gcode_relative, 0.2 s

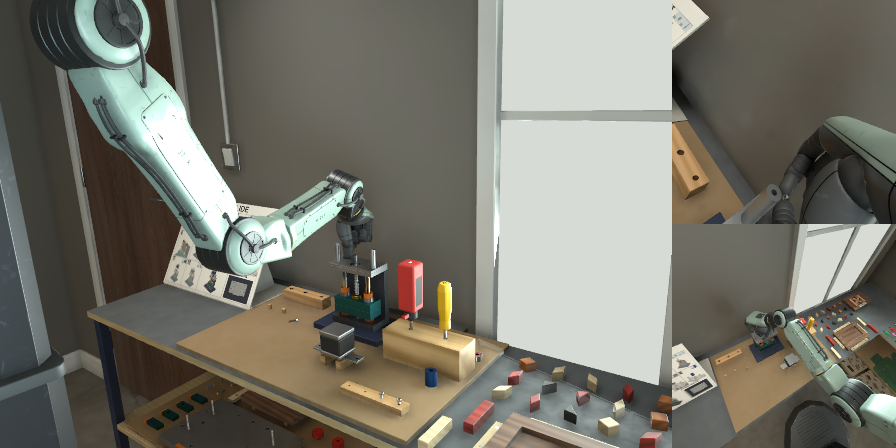R 733 209 190, 12 12 -99, 84 51 17, 0, tips 22 41 129, 25 67 131, 8 53 79, -14 51 70. Base. Camera -233 -786 641, 66 71 -26, 72 -69 -6

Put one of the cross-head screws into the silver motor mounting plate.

G91 G1 X0.0 Y0.0 Z0.0 A0.0 B0.0 C0.0 S1.1
M100 (index) -0.1 1.4 0.4
